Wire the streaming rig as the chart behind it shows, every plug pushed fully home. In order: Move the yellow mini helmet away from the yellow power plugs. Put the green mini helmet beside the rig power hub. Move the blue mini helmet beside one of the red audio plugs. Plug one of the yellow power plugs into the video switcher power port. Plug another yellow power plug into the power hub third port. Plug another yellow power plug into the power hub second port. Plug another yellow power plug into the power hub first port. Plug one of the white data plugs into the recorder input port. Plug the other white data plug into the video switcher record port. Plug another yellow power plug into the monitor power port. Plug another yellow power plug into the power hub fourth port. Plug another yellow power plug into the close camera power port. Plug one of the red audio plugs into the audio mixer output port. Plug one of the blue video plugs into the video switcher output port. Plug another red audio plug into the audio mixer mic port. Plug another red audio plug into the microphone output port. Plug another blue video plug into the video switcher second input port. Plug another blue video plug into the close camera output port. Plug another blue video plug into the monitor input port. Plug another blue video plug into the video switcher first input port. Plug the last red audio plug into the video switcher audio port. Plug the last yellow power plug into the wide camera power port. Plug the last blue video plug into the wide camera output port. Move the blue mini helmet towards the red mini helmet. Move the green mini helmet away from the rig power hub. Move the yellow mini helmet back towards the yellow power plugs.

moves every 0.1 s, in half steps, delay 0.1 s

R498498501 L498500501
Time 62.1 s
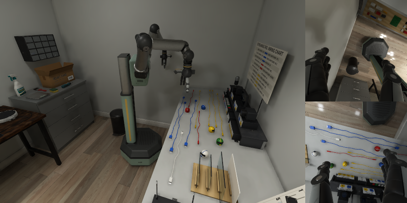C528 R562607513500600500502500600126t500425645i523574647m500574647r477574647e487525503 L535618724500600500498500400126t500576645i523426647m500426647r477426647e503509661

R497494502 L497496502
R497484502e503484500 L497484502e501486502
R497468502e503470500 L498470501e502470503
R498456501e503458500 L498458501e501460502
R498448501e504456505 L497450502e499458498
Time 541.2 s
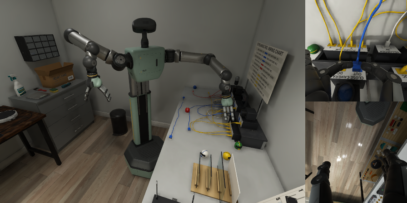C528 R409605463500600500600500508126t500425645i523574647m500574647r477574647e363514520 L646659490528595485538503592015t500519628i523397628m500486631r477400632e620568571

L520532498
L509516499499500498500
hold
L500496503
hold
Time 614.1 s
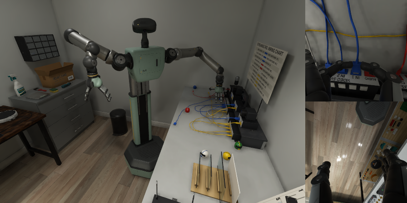C528 R409605463500600500600500508126t500425645i523574647m500574647r477574647e363515520 L670681594507599489533508594015t500518628i523397629m500486630r477396628e613562636

L515532497
L508514497
hold
L498496501
hold
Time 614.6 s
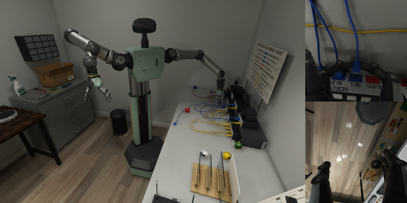C528 R409605463500600500600500508126t500425645i523574647m500574647r477574647e363514520 L673688593508599489534508594015t500518628i523397629m500486630r477396628e615569631

L501498502
L510502497
L518504494
L518502494
L515498497499498498500
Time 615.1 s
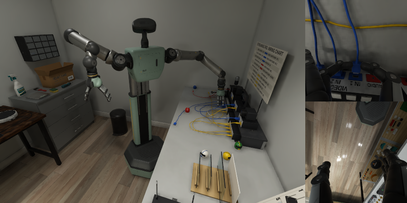C528 R409605463500600500600500508126t500425645i523574647m500574647r477574647e363515520 L676688593508599489534508594015t500518628i523397629m500486630r477396628e616571630

hold
hold
hold
L498498501
hold
L500498497498502501500
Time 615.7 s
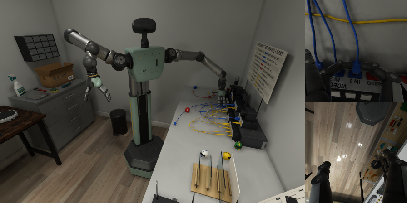C528 R409605463500600500600500508126t500425645i523574647m500574647r477574647e363514520 L677688592508599489534508594015t500518628i523397629m500486630r477396628e616572629

L502498499
L502498499497502500500
L502498499
L503498500500500500500
L503498498
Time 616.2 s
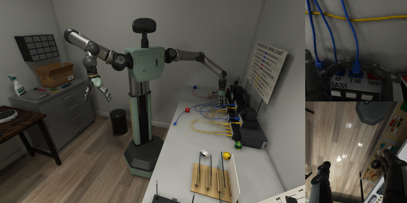C528 R409605463500600500600500508126t500425645i523574647m500574647r477574647e363515520 L678689592508599487535509593015t500518628i523397629m500486630r477396628e616573628

L503498498
L503498498
hold
hold
L502498499
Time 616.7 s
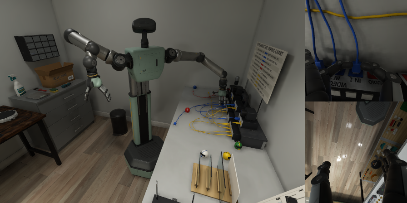C528 R409605463500600500600500508126t500425645i523574647m500574647r477574647e363514520 L679689592508599487535509593015t500518628i523397629m500486630r477396628e617574627

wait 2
L502496499
L499496498
hold
L502496499
L503496498
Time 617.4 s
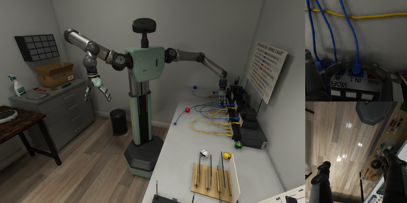C528 R409605463500600500600500508126t500425645i523574647m500574647r477574647e363515520 L679689591507599488535509593015t500518629i523397629m500486630r477396628e617574627

hold
hold
hold
L505496496
L506496495
L509498496
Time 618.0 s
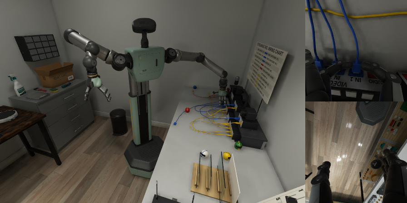C528 R409605463500600500600500508126t500425645i523574647m500574647r477574647e363514520 L679688591507599488535509593015t500518629i523397629m500486630r477396628e617574626

L513498493
L514498492
L516498491
L517498490
L517500490
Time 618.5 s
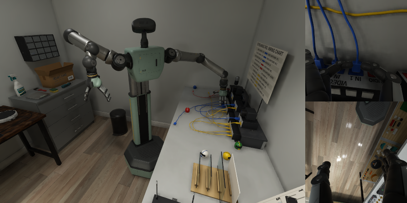C528 R408605463500600500600500508126t500425645i523574647m500574647r477574647e363515520 L680688591507599488535509593015t500518628i523397629m500486630r477396628e617576625

hold
hold
L514498492r500501501
L510498493
L508498494
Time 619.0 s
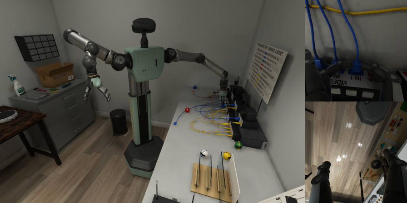C528 R408605464500600500600500508126t500425645i523574647m500574647r477574647e363515520 L681688591507599488536509593014t500518628i523397629m500486630r477396628e617576625

hold
hold
L505498496t500488494m500519488r500500501
L497496500t500499500m500501500
L493500500494498502500t500501500m500501500
L490504503489496505500m500500499r500503502
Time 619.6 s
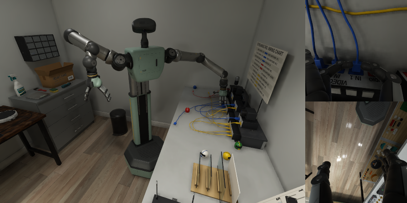C528 R409605463500600500600500508126t500425645i523574647m500574647r477574647e363515520 L680688591508599487536509593015t500519629i523397629m500486631r477396628e617575626

L486504505486496508500t500501499m500500499r500503503
L484504504486496508500m500499499r500504503
L488502504t500503499m500498499r500496496
hold
Lt500501500m500497500
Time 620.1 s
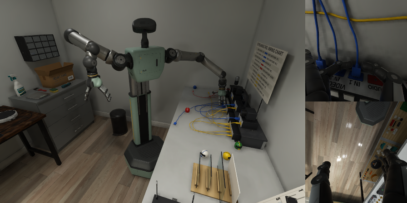C528 R409605463500600500600500508126t500425645i523574647m500574647r477574647e363515520 L678690591503597478532520592019t500521628i523397629m500484630r477403634e616574628

Lt500499501r500495495
Lt500497501i500501500m500501500r500496497
Lt500494501m500505500
hold
Lt500495500m500505500
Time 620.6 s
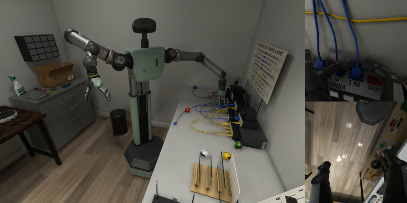C528 R409605463500600500600500508126t500425645i523574647m500574647r477574647e363515520 L678690591503597478532520593019t500520629i523398629m500483630r477399631e616574628

Lt500499499i500499500m500502499
Lt500497497i500501502m500506496r500503503
Lt500496497i500505505m500508495r500506505
Lt500495497m500508496r500506505
Lt500495498i500507506m500507497r500506505
